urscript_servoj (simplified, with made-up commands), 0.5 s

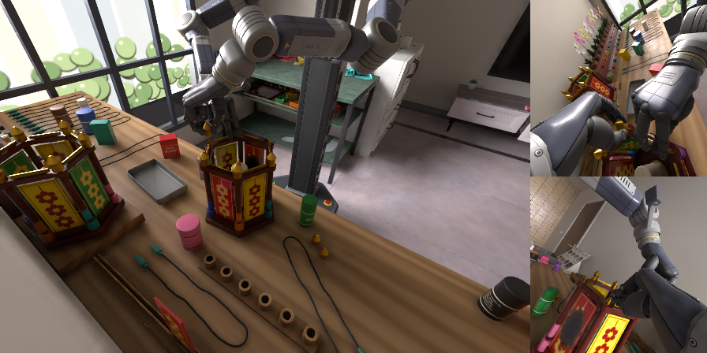R joints 47 58 -111 80 56 19 9, 576 -23 979, 48 59 -65, 51 41 75, 0, tips 15 56 120, 26 49 125, 4 54 125, -10 43 56, -22 42 51. L joints 0 72 -57 40 77 -66 -42, 633 -56 1013, 0 0 -100, -35 94 0, 8, tips 15 -34 124, 24 -56 126, 6 -58 125, -10 -42 56, -22 -42 51. Torso joints 667. Base. Camera 1040 301 1307, -69 -34 -64, -47 88 4
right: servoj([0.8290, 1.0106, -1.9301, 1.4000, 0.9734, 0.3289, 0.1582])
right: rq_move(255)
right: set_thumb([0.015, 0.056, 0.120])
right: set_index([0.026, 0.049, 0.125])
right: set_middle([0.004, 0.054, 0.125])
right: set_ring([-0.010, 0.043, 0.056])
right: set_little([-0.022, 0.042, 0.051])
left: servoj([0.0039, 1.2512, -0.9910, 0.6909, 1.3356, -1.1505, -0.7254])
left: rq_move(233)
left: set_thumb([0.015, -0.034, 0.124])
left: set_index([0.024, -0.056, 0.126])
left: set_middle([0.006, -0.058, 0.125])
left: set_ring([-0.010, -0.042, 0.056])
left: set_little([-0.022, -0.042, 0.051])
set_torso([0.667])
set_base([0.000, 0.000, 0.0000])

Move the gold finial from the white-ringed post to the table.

right: servoj([0.8465, 1.0175, -1.9077, 1.4389, 0.9826, 0.2778, 0.1454])
right: set_thumb([0.015, 0.038, 0.124])
right: set_index([0.024, 0.057, 0.126])
right: set_middle([0.005, 0.057, 0.125])
right: set_ring([-0.010, 0.040, 0.062])
right: set_little([-0.021, 0.040, 0.055])
left: servoj([0.1800, 1.2250, -1.0374, 0.9074, 1.2953, -1.1771, -0.5544])
left: rq_move(255)
left: set_thumb([0.017, -0.049, 0.119])
left: set_index([0.021, -0.046, 0.121])
left: set_middle([0.006, -0.051, 0.122])
left: set_ring([-0.010, -0.043, 0.056])
left: set_little([-0.021, -0.041, 0.052])
